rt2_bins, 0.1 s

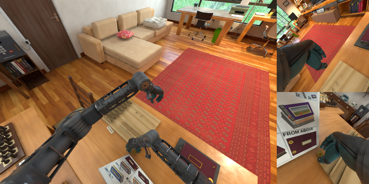R 379 116 33, -11 -9 -99, -16 98 -8, 35, tips 15 22 124, 24 71 125, 7 72 125, -10 40 66. L 646 72 280, -2 3 -100, -73 69 3, 20, tips 15 -29 125, 24 -64 126, 6 -65 125, -10 -41 66. Base. Camera 233 28 818, 62 24 -75, 36 -93 0

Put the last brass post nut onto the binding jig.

0 128 128 128 131 123 118 162 128 128 128 128 128 128 128 128 128 128 128 128 128 128 128 128 128 128 201 128 128 128 128 128 128 128 128 128 128 128 128 128 128 128
